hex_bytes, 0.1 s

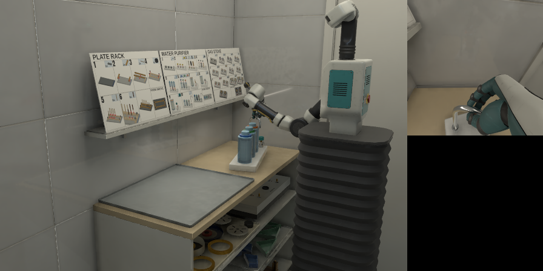R 300 428 2229, -30 87 40, 80 0 60, 6, tips 15 36 124, 24 58 126, 6 57 124, -10 41 58, -22 41 52. Base. Camera 654, 0 24 97, 100 0 0

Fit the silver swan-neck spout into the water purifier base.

80182C8018807EB743FFF800800800800800800800800800800800800800800800800800800
